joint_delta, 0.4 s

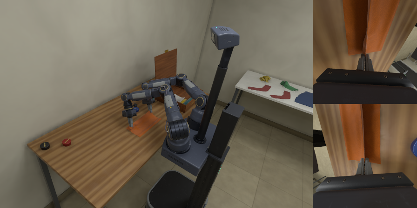R joints 26 77 57 73 -58 92 -48, 478 -126 45, -45 13 -88, 89 1 -46, 2. L joints -44 94 -78 71 -132 -89 -110, 476 132 46, -44 24 -87, -89 -1 45, 2. Torso joints 592. Base. Camera -251 997 1006, 43 -71 -55, -81 -57 11

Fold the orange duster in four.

R490522486464495501480498 L524515509464502498513498 B500500500
